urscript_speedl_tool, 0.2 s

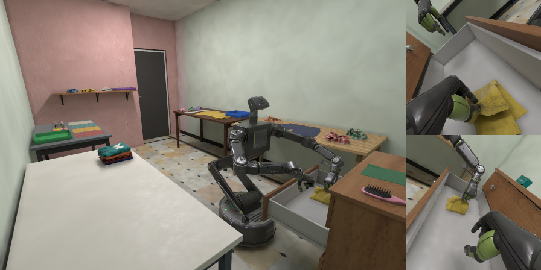R 632 679 1116, 15 98 9, 94 -17 30, 18, tips 15 24 125, 15 70 125, 7 43 74, -10 40 66, -21 39 59. L 892 796 1286, 3 100 2, 78 -3 63, 0, tips 16 -35 125, 16 -52 126, 6 -45 63, -10 -43 56, -22 -42 51. Base. Camera 1370, -1 27 96, 100 2 0

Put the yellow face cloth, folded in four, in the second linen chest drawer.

speedl(in_tool([0.016, 0.064, 0.030, -0.01, 0.00, -0.11]), a=5) # right
rq_move(207) # right
set_thumb([0.000, 0.000, 0.000]) # right
set_index([0.000, 0.000, 0.000]) # right
set_middle([0.000, 0.000, 0.000]) # right
set_ring([0.000, 0.000, 0.000]) # right
set_little([0.000, 0.000, 0.000]) # right
speedl(in_tool([0.000, 0.049, 0.036, 0.10, -0.03, -0.04]), a=5) # left
rq_move(255) # left
set_thumb([0.000, 0.000, 0.000]) # left
set_index([0.000, 0.000, 0.000]) # left
set_middle([0.000, 0.000, 0.000]) # left
set_ring([0.000, 0.000, 0.000]) # left
set_little([0.000, 0.000, 0.000]) # left
set_base([0.000, 0.000, 0.00])
